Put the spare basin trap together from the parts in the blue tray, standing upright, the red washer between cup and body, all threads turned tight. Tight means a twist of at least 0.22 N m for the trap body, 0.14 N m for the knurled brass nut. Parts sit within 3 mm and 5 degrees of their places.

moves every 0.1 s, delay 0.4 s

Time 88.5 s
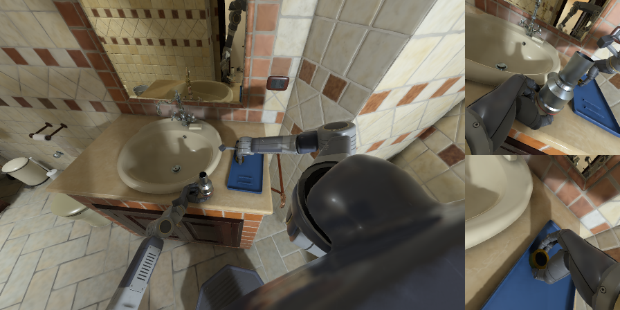C547 R510661393500600500500500600043t515516625i524575625m506575625r490540561l479540555e576577334 L468659341577550539546500411032t515485624i515421625m506455563r490458557l478459551e429630220 E465548

R500498499r499501499e491535479
R500494498501499500500e492526484
R499484497500497500500e499508494
R496475493500489500500r500501499e508492500
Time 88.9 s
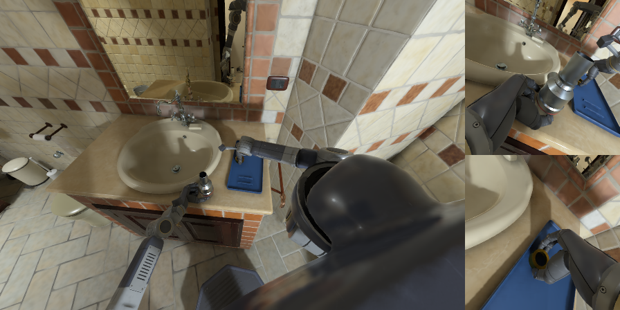C547 R510661393500600500500500600043t515516625i524575625m506575625r491541558l479541553e577593326 L468659341577550539546500411032t515485624i515421625m506455563r490458556l478459551e429630220 E465548

R491473487500473500500e519481501
R486475481500460500500e524474501
R484478477500454500500e522469504
R483480477500452500500
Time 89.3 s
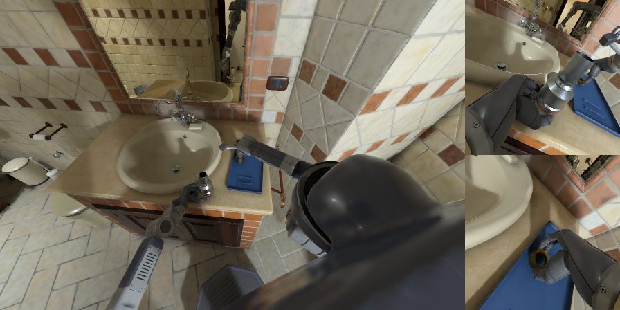C547 R510658393500600500498500600043t515516625i524575625m506575625r490542557l478541552e575603319 L468659341577550539546500411032t515485624i515421625m506455563r490458556l478459551e429630220 E465548

R484482478500453500500
R484482479500454501500 L499499499
R483482478499453501500
R482481477499451501500
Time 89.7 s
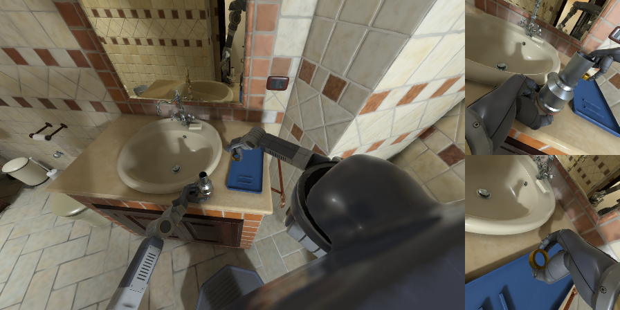C547 R505647386500600500448500585043t515516625i524575625m506575625r490542556l478541551e584593320 L468659341577550539546500411032t515485624i515421625m506455563r490458556l478459551e428630220 E465548

R482481476500450501500
R482481476500450500500e470490527
R482481477499450500500e465486529
R482481477499451500500e460484529
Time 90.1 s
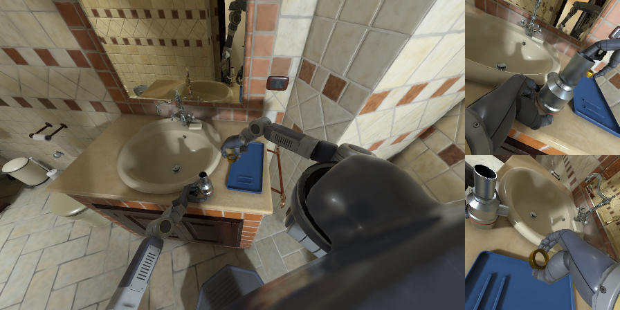C547 R498640377501600500405501531043t515516625i524575625m506575625r490542556l478541551e584585324 L468659341577550539546500411032t515485624i515421625m506455563r490458556l478459551e428630220 E465548

R483481477500451500500e457484526
R483481477500451500500e453482524
R483481476500451500500e452482520
R483481476500451499500e451477516
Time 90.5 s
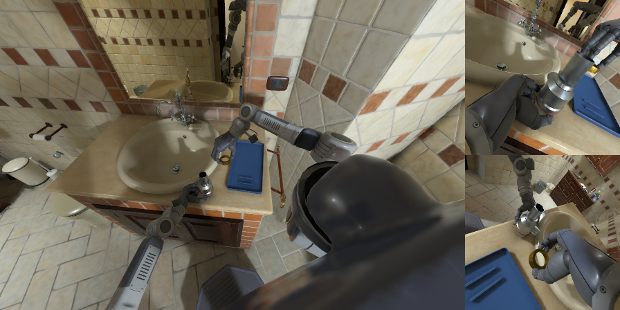C547 R490632368500600500409500458043t515516625i524575625m506575625r490542556l478541551e573582335 L468659341577550539546500411032t515485624i515421625m506455563r490458556l478459551e428630220 E465548

R483481477500451499500e448473513
R483482477500451500500e450459509 Lt504468492
R483482477500451500500e449449503
R484484478500453500500e451455497
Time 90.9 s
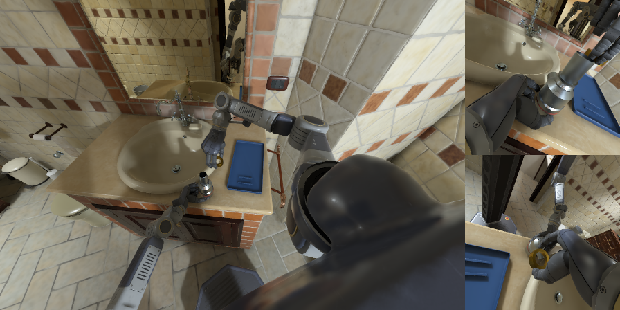C547 R483624358500600500462500408043t515516625i524575625m506575625r490542556l478541551e554574344 L468659341577550539546500411032t515485624i515421625m506455563r490458556l478459551e429630220 E465548

R486494479500458500500e458469493
R489505483500466500500e467485493
R494512491500481500500
R499513497t502514498m500493499r500501499
